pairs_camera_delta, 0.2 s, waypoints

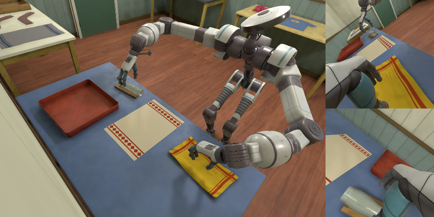R -226 -193 1278, -7 71 70, -61 53 -59, 91, tips 21 2 153, 30 113 154, 6 113 155. L 190 254 911, -9 71 70, 67 56 -49, 58, tips 21 -19 153, 30 -97 155, 5 -97 155. Base. Camera 877, 8 -71 -70

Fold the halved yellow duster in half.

R: position x=+2 y=+3 z=+2 grip=+1 thumb thumb_x=+0 thumb_y=+0 thumb_z=+0 index index_x=+0 index_y=+1 index_z=+0 middle middle_x=+0 middle_y=+1 middle_z=+0 | L: position x=+0 y=+2 z=+2 rotation rx=+0.1 ry=-0.1 rz=-0.5 grip=-1 thumb thumb_x=+0 thumb_y=+0 thumb_z=+0 index index_x=+0 index_y=+0 index_z=+0 middle middle_x=+0 middle_y=+0 middle_z=+0 | base forward=+0 left=+0 turn_left=+0.0
